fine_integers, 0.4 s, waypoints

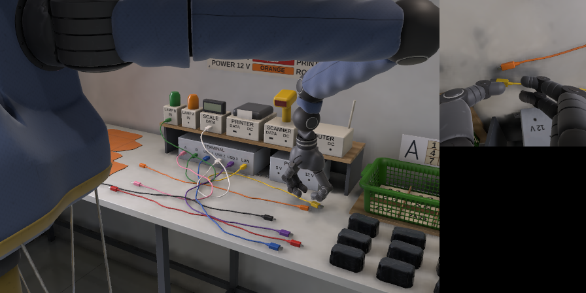R 701 -486 32, 15 -5 -99, 35 94 1, 25, tips 0 -25 158, 15 23 160, -15 23 160. Base. Camera -550 -763 662, 85 39 -35, 42 -91 0
70120,-48583,3191,5324,29376,-324,2546,0,-2489,15808,1517,2318,16038,-1517,2296,15971,0,0,0

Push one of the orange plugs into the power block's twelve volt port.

68669,-48196,3101,12380,27353,-776,2577,0,-2477,15800,1517,2361,16024,-1517,2307,15963,-11,-2,0
